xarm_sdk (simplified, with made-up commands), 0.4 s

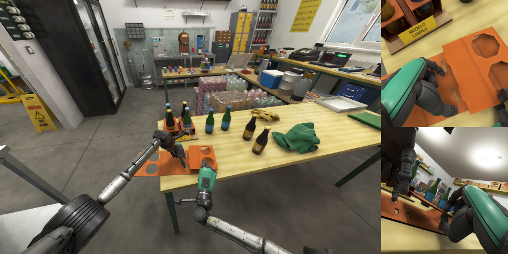R 492 -85 35, 86 -14 -50, 47 -18 86, 0, tips 17 39 107, 20 54 102, 6 45 62, -10 43 56, -22 42 51. L 536 15 32, -34 -37 -87, -93 -2 37, 50, tips 14 -1 124, 16 -89 125, 6 -44 74, -10 -40 66, -22 -39 60. Base. Camera 103 -3 592, 79 -3 -61, -4 -100 0
right.set_servo_cartesian([491.8, -85.2, 34.8, 119.9, -5.2, 77.8])
right.set_gripper_position(0)
right.move_thumb(16.8, 39.3, 107.3)
right.move_index(19.5, 54.3, 102.5)
right.move_middle(6.3, 45.4, 62.4)
right.move_ring(-10.0, 43.2, 55.5)
right.move_little(-21.9, 41.8, 51.1)
left.set_servo_cartesian([536.4, 14.7, 32.2, 156.9, -19.7, -80.7])
left.set_gripper_position(445)
left.move_thumb(14.5, -0.8, 124.5)
left.move_index(16.3, -88.6, 125.5)
left.move_middle(6.4, -43.6, 74.5)
left.move_ring(-10.2, -40.2, 65.9)
left.move_little(-21.6, -39.1, 59.6)
base.move(0.0, 0.0, 0.0)

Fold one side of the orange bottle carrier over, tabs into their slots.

right.set_servo_cartesian([493.4, -84.9, 33.8, 120.1, -5.2, 77.8])
right.move_thumb(19.8, 59.3, 89.3)
right.move_index(20.5, 44.3, 101.5)
right.move_middle(6.3, 45.5, 62.4)
right.move_ring(-10.1, 43.5, 55.2)
right.move_little(-21.5, 41.8, 51.3)
left.set_servo_cartesian([540.8, 7.9, 34.7, 146.1, -16.1, -64.0])
left.set_gripper_position(484)
left.move_thumb(14.2, -1.0, 124.4)
left.move_index(14.1, -96.4, 124.7)
left.move_middle(6.4, -44.1, 74.3)
left.move_ring(-10.3, -40.2, 66.1)
left.move_little(-21.2, -39.5, 59.9)
base.move(0.0, -0.2, 0.0)
